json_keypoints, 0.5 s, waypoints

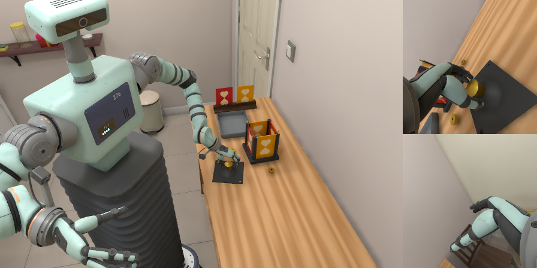R 446 -341 581, 61 74 -27, 77 -63 1, 81, tips 13 -10 103, 18 89 104, 3 90 105. L 303 352 51, 3 12 -99, -93 -35 -7, 52, tips 13 -7 105, 20 -72 105, 5 -72 105. Base. Camera 709 -501 1008, -41 65 -63, 87 49 -6
{"right": {"points": [372.8, -430.2, 613.3, 407.4, -309.0, 581.1, 485.2, -372.7, 581.7], "thumb": [12.6, -10.3, 103.3], "index": [17.8, 89.0, 104.3], "middle": [3.4, 89.6, 105.3]}, "left": {"points": [298.7, 337.6, 170.0, 268.7, 339.1, 48.3, 336.4, 364.4, 53.5], "thumb": [12.6, -6.8, 104.7], "index": [20.1, -71.7, 105.4], "middle": [5.1, -72.0, 105.0]}, "base": [0.0, 0.0, 0.000]}

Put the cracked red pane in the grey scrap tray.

{"right": {"points": [372.9, -430.1, 613.2, 407.5, -308.8, 581.1, 485.3, -372.6, 581.7]}, "left": {"points": [301.8, 357.8, 254.3, 275.8, 351.7, 131.9, 339.0, 385.9, 138.0], "thumb": [12.7, -7.3, 104.7], "index": [20.0, -71.3, 105.4], "middle": [5.0, -71.6, 104.9]}, "base": [0.1, -0.1, 0.000]}
